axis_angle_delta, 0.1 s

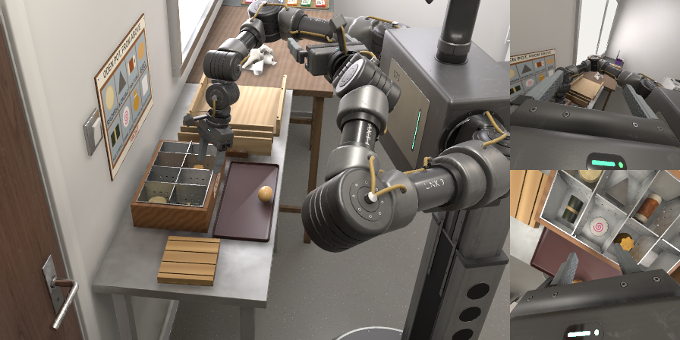R 542 -303 138, 21 12 -97, 48 -88 0, 66. L 322 -52 596, 9 -99 -7, -100 -9 -2, 110. Base. Camera 633 1022 1068, -13 -80 -58, -99 16 1

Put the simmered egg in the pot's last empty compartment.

right position: -2.9 0.4 -0.8; rotation: -0.02 0.02 -1.00 9.5
left position: 0.0 0.0 0.0
base: 0.0 0.0 0.0
